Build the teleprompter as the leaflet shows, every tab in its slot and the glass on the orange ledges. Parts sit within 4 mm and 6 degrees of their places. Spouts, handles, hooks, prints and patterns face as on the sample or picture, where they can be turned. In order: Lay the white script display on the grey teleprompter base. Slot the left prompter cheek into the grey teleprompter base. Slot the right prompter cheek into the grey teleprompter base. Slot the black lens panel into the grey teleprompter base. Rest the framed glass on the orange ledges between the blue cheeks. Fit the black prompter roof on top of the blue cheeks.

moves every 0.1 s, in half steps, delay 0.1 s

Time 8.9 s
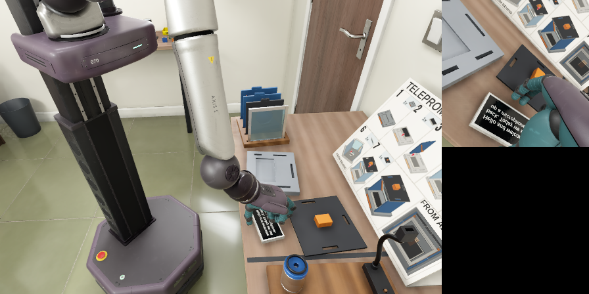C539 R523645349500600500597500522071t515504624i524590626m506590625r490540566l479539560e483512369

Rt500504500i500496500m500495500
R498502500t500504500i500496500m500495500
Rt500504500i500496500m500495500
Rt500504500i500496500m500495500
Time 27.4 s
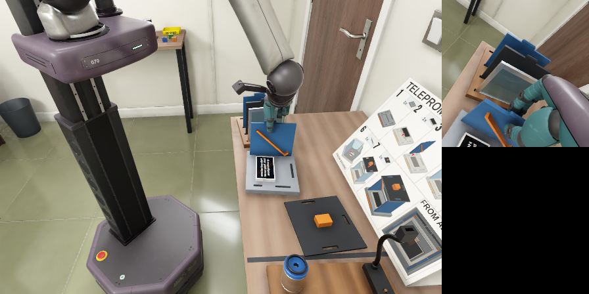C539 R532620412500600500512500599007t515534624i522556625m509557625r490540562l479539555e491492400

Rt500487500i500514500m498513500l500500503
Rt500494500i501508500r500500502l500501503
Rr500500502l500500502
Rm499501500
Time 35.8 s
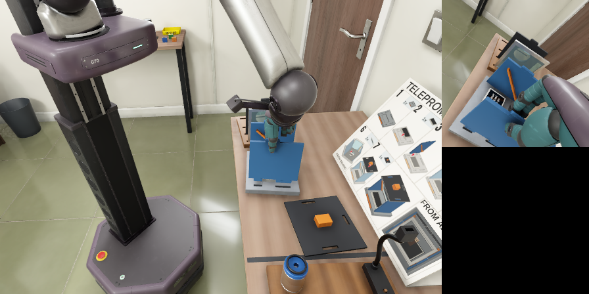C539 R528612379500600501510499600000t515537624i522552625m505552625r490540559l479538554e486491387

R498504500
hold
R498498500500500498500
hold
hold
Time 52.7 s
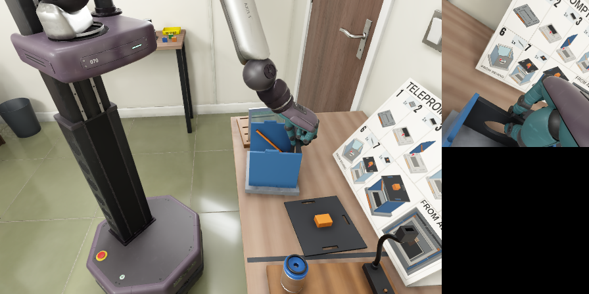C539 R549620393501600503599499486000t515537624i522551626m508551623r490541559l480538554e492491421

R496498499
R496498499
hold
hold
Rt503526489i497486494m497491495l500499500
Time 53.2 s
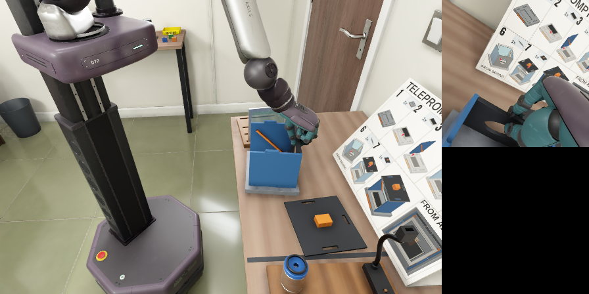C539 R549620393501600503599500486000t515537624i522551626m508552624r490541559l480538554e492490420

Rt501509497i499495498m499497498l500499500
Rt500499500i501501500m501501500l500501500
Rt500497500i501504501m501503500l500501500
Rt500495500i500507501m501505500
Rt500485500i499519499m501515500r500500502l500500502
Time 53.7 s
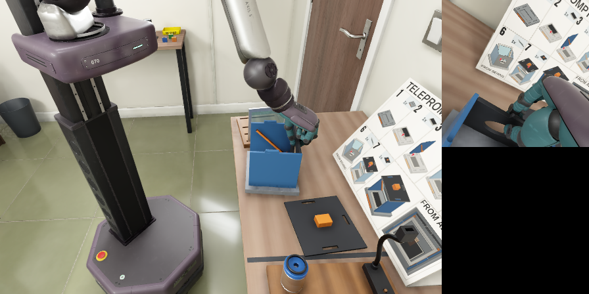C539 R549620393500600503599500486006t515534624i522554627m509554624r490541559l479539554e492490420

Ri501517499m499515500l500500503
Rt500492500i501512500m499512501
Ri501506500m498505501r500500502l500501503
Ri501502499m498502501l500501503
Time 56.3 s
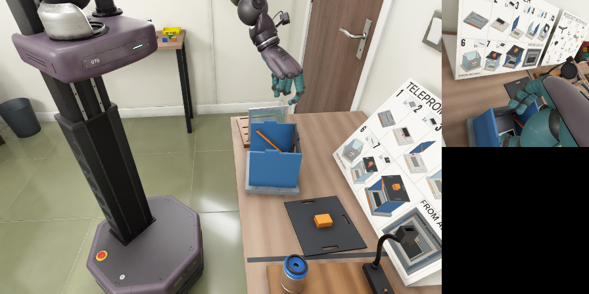C539 R540595416501600501563500422036t515521625i524573625m506572625r490540566l478539559e468479468

R475518560498546501500e472544563
R476526558498548501500
R476532554500546500500
R478540546500546500500
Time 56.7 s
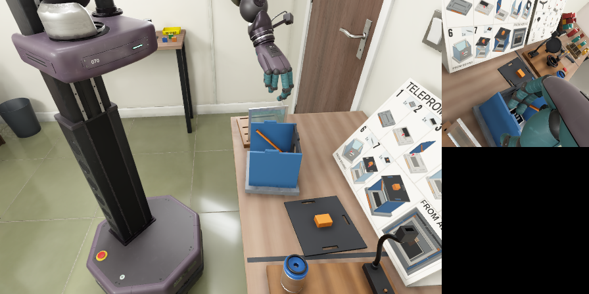C539 R536598425501600500542500409036t515521625i524573625m506572625r490540566l478539559e465484476

R483546537500544502500
R488542526500538502500
R492534515500528502500
R495520505502516500500
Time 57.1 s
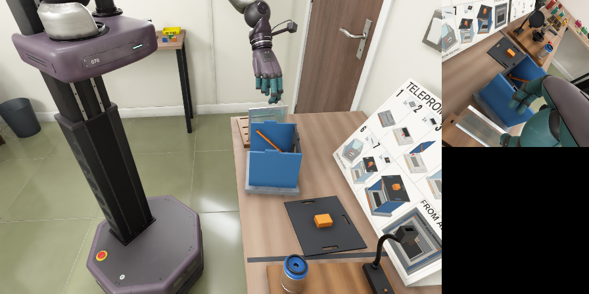C539 R534606433500600500515500401036t515521625i524573625m506572625r490540566l478539559e465495481

hold
hold
R498500500500500500500
hold
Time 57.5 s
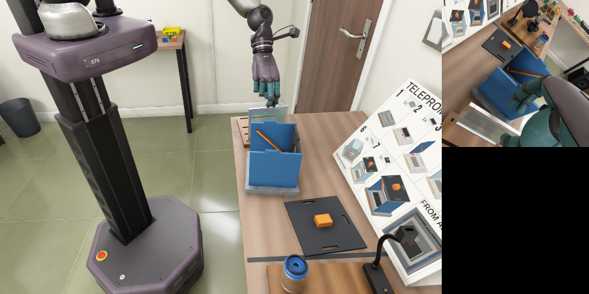C539 R533608433500600501510501401036t515521625i524573625m506572625r490540566l478539559e466496481

hold
R498512500t500506500i500496500m500495500
R498526500
R498536500t500506500i500496500m500495500
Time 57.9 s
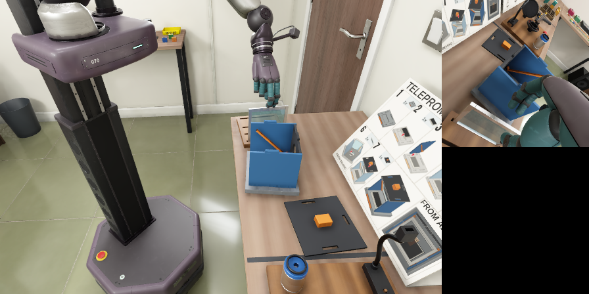C539 R533609433500600500510500401031t515524625i524571625m506569625r490540566l478539559e466496481

R498534500t500505500i500496500m500495500
R496524499t500505500i500496500m500495500
Rt500505500i500496500m500495500
Rt500505500i500496500m500495500
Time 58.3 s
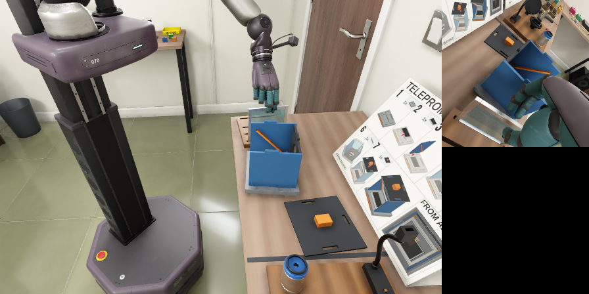C539 R533615433500600500510500401019t515530625i524566625m506563625r490540566l478539559e468501482

Rt500505500i500496500m500495500
Rt500505500i500496500m500495500
Rt500505500i500496500m500495500
Rt500505500i500496500m500495500
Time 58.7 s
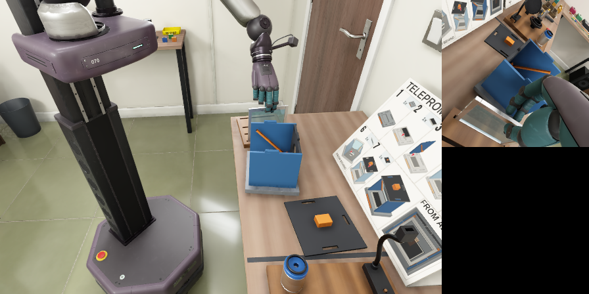C539 R533615433500600500510500401006t515537625i524560625m506556626r490540566l478539559e468501482

Rt500500499i500496500m500499499
Rt500500499i500495500m500500499
Ri500495500
Ri500495500
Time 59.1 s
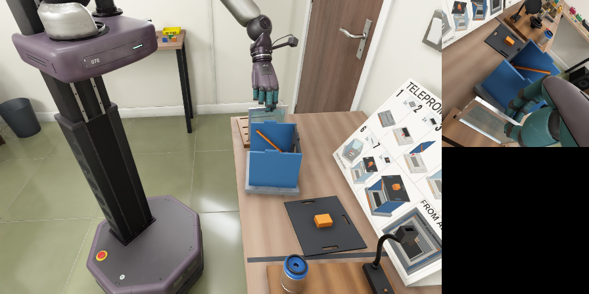C539 R533615433500600500510500401005t515536624i524556625m507556625r490540566l478539559e468501482

Rt501507498i499498499m500497499
Rt502520493i498493497m499492496r500500498l501501498
Rt504530486i497488494m499487493r500500497
Rt504530485i496485493m499486492l501501497
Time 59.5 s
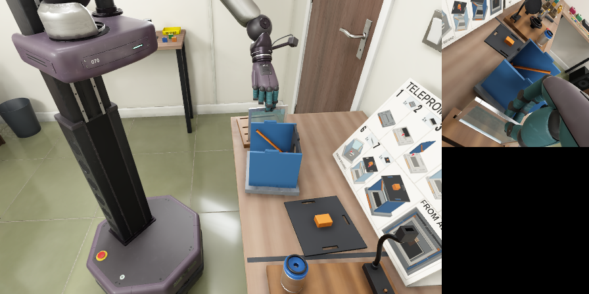C539 R533615433500600500510500401001t515539624i524554625m507555625r491540564l479540558e468501482

Rt504530486m498485493r500500497
Rm496485492l501498497
Rl501498498
hold
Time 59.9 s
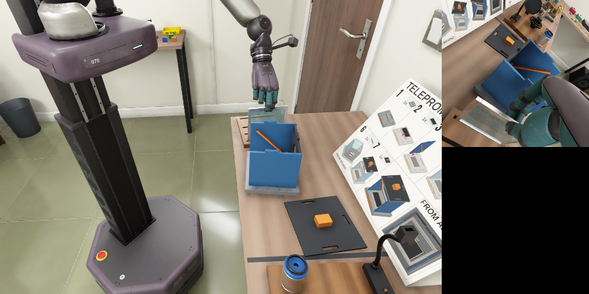C539 R533615433500600500510500401000t515539624i522554625m509554625r491540561l480538555e468501482

Rt504530485
hold
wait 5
R498484500
R498470500
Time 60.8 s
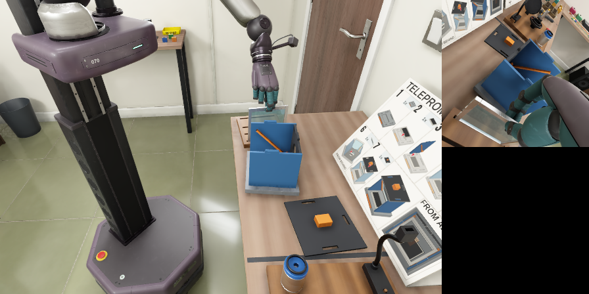C539 R533615433500600500510500401000t515539624i522554625m509554625r491540561l480538554e468501482

R498450500499492498500
R498434500497482497500
R497414497493468496500
R495400495491460496500
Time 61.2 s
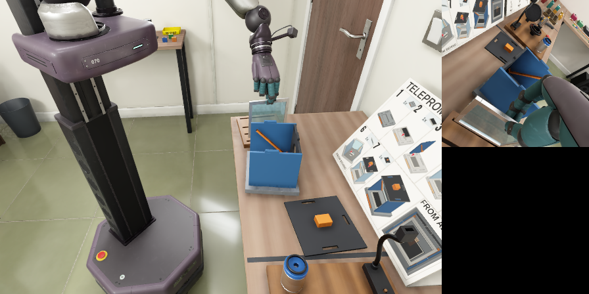C539 R534605433501600498519498402000t515539624i522554625m509554625r491540561l480538554e463493482

R494392490491454496500
R493392486491454494500
R494394476491452494500
R492398465492452492500
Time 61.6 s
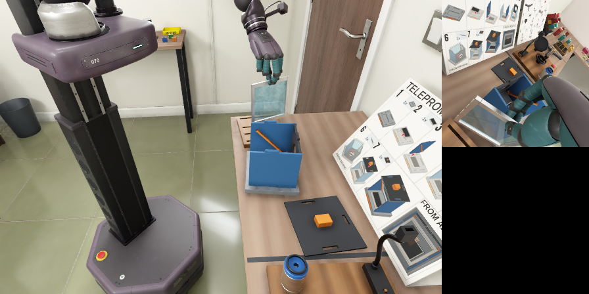C539 R533587431505600494544492411000t515539624i522554625m509554625r491540561l480538554e453480482

R489410446492452492500
R485426426492452492500
R483444409494452492500
R483458401494452490500
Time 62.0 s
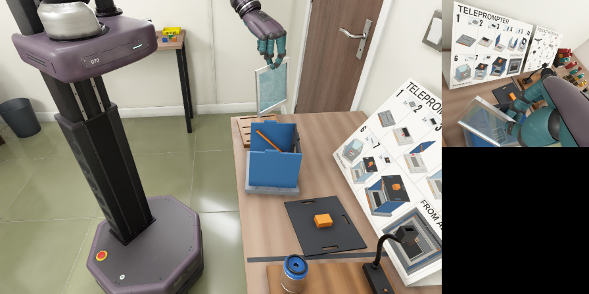C539 R531574420511599492567486427000t515539624i522554625m509554625r491540561l480538554e448468475

R483470395496452491500
R481482394497452489500
R481502401497454489500e569498439
R484522414497456489500
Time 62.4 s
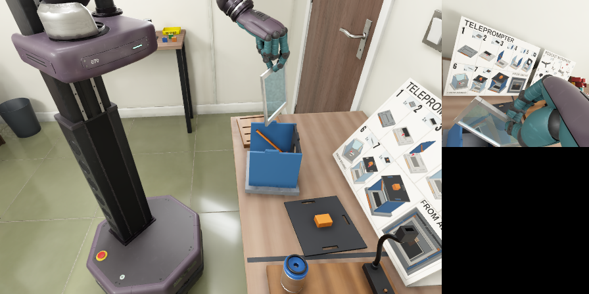C539 R529570402519598493584480449000t515539624i522554625m509554625r491540561l480538554e455462463

R487536443498466491500
R491538469499476494500
R493526488
hold
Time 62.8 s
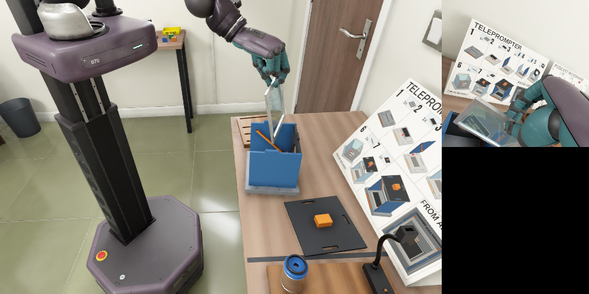C539 R528576395523597496590477464000t515539624i522554625m509554625r491540561l480538554e466469459

hold
hold
hold
R500512500500498498500
R500526498501496496500
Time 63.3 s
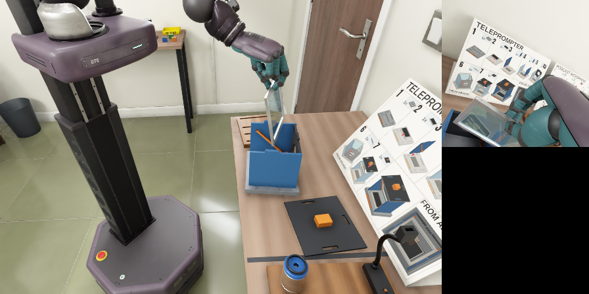C539 R528577395524597496590476464000t515539624i522554625m509554625r491540561l480538554e467470459

R499542498501494494500
R497550497500494492500e545574517
R494558499495486486500
R492564500492476484500
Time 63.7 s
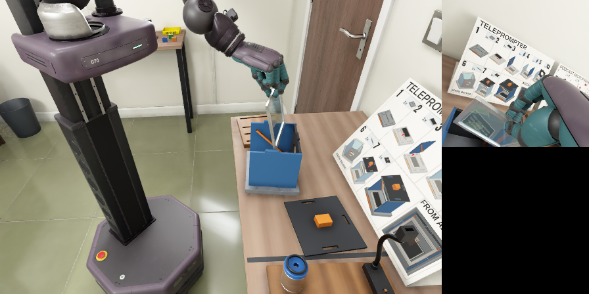C539 R528584395527596497591474467000t515539624i522554625m509554625r491540561l480538554e475481461

R490566500488468483500
R488570499486466480500e559630496
R487572501489472477500e551632492
R487572501492482475500e540628489
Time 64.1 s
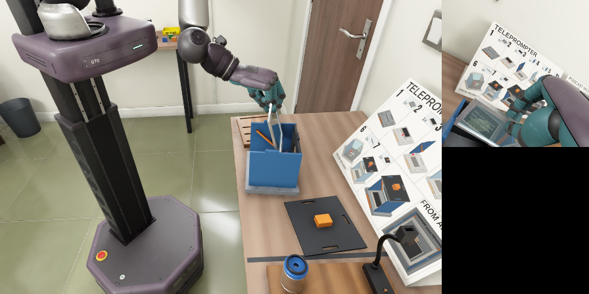C539 R528594395536593496592464483000t515539624i522554625m509554625r491540561l480538554e483496462

R487562501496490476500
R490548500497496481500
R492528498
R494512499499500494500
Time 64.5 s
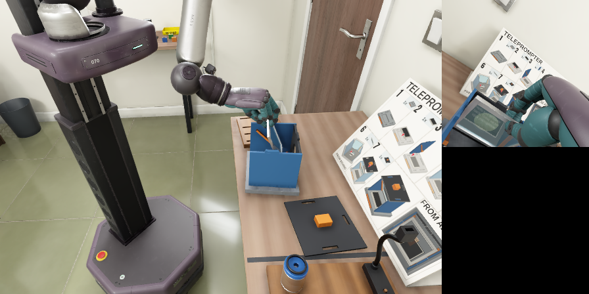C539 R526606395549587496587451492000t515539624i522554625m509554625r491540561l480538554e489517459

hold
hold
hold
R491508502498500491500
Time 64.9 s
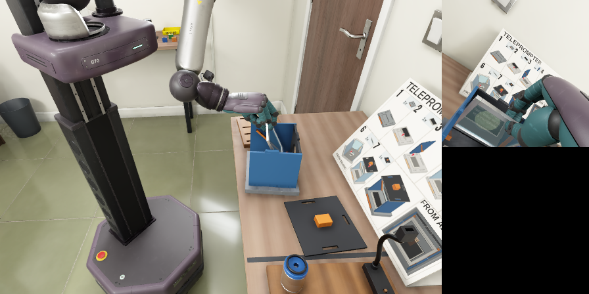C539 R526607395550586496586450492000t515539624i522554625m509554625r491540561l480538554e489518459

R485518502498500483500
R479528503496500474500
R475532502497500470500
R473534502495500470500
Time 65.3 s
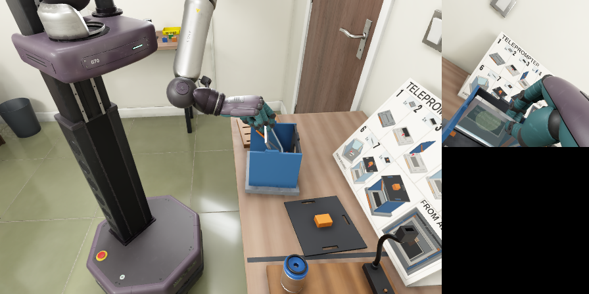C539 R525610395558581494581442493000t515539624i522554625m509554625r491540561l480538554e490527457

R473532502496500472500e500578484
R475528502496500474500
R477526503497500477500
R479522501497500477500
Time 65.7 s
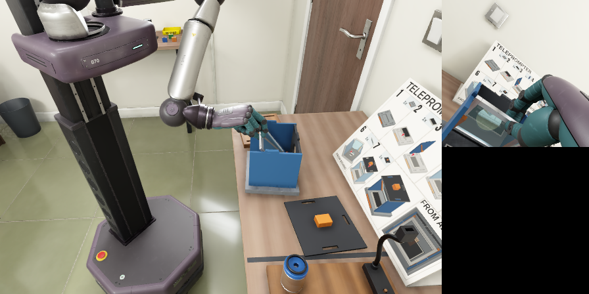C539 R522615396569572493572431495000t515539624i522554625m509554625r491540561l480538554e490536455

R479520501499500479500
hold
R492506500
hold
